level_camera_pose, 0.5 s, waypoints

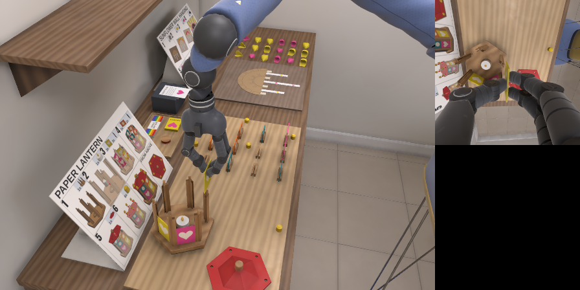R -18 679 728, 7 99 -8, 96 -9 -26, 0, tips 0 -11 176, 15 9 178, -15 9 177. Base. Camera 1742, 1 64 77, 100 -1 0
R496670432507599492596491474000t500500500i500500500m500500500 B500500500

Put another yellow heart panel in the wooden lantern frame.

R492676426506599491596492474001t500512494i500490496m500490496 B500501500
